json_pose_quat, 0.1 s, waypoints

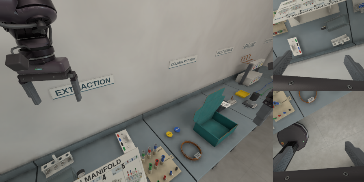R 353 -488 476, 0 0 -100, 0 -100 0, 110. L 481 178 535, 0 0 -100, 0 100 0, 110. Base. Head -8 32. Camera 148 -19 754, 83 -12 -54, -14 -99 0
{"right": {"position": [0.353, -0.488, 0.476], "rotation": [0.002, -1.000, 0.000, 0.002], "gripper": 0.110}, "left": {"position": [0.481, 0.178, 0.535], "rotation": [0.002, 0.000, -1.000, -0.002], "gripper": 0.110}, "base": [0.000, 0.000, 0.000], "head": [-0.145, 0.564]}

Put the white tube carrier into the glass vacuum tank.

{"right": {"position": [0.350, -0.486, 0.477], "rotation": [0.001, -1.000, 0.000, 0.000]}, "left": {"position": [0.478, 0.180, 0.536], "rotation": [0.001, 0.000, -1.000, -0.001]}}
